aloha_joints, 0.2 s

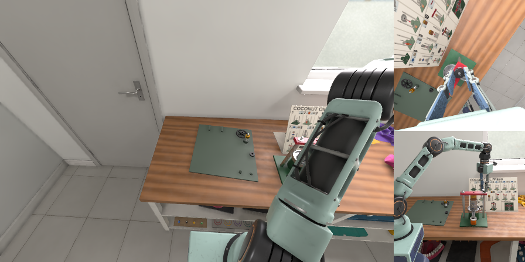R joints 31 50 -31 58 24 78 -11, 469 -454 260, 0 0 -100, -73 -68 0, 27. Torso joints 399. Base. Camera 1 140 738, 70 4 -71, 6 -100 0
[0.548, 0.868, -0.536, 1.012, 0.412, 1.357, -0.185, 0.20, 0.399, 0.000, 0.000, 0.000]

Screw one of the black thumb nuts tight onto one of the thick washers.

[0.512, 0.895, -0.626, 0.998, 0.483, 1.381, 0.307, 0.13, 0.399, 0.000, 0.000, 0.000]
